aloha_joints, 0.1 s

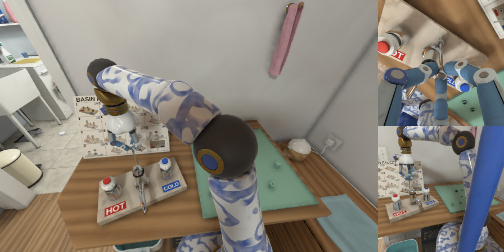R joints -23 17 24 74 -6 90 118, 402 294 198, 0 1 -100, 30 -95 -1, 10, tips 0 -12 146, 12 6 146, -12 7 146. Torso joints 374. Base. Camera 25 139 570, 77 -11 -62, -14 -99 0
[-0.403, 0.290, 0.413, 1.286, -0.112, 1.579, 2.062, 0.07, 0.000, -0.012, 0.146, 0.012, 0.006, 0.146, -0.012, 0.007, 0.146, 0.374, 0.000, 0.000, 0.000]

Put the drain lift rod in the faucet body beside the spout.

[-0.410, 0.295, 0.413, 1.286, -0.119, 1.582, 2.070, 0.00, 0.000, -0.005, 0.142, 0.001, 0.001, 0.141, -0.001, 0.000, 0.140, 0.374, 0.000, 0.000, 0.000]
